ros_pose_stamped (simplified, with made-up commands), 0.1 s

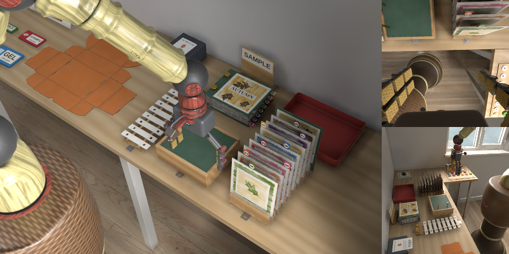R 382 -320 1063, 0 0 -100, 0 -100 0, 132. Base. Camera -212 -853 2075, 49 45 -75, 61 -79 -8
pose: {position: {x: 0.3820, y: -0.3204, z: 1.0628}, orientation: {x: 1.000, y: 0.000, z: -0.001, w: 0.000}}
gripper: {position: 0.1320}
base: {forward: 0.0000, left: 0.0000, turn_left: 0.000}

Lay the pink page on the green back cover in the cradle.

pose: {position: {x: 0.3809, y: -0.3213, z: 1.0625}, orientation: {x: 1.000, y: 0.000, z: -0.001, w: -0.001}}
base: {forward: 0.0097, left: -0.0518, turn_left: 0.000}
